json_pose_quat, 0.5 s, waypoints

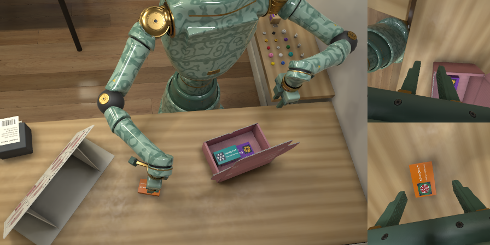R 519 -394 96, -9 -14 -99, -91 41 2, 82. L 401 163 186, -1 0 -100, 99 -13 -1, 29. Base. Camera 815 -451 1243, -38 20 -91, 33 94 7
{"right": {"position": [0.519, -0.394, 0.096], "rotation": [0.075, 0.543, -0.835, 0.036], "gripper": 0.082}, "left": {"position": [0.401, 0.163, 0.186], "rotation": [0.001, -0.751, -0.660, 0.003], "gripper": 0.029}, "base": [0.000, 0.000, 0.000]}

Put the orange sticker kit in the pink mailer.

{"right": {"position": [0.521, -0.415, 0.065], "rotation": [0.102, 0.504, -0.856, 0.057]}, "left": {"position": [0.400, 0.163, 0.186], "rotation": [0.000, -0.752, -0.659, 0.004]}}
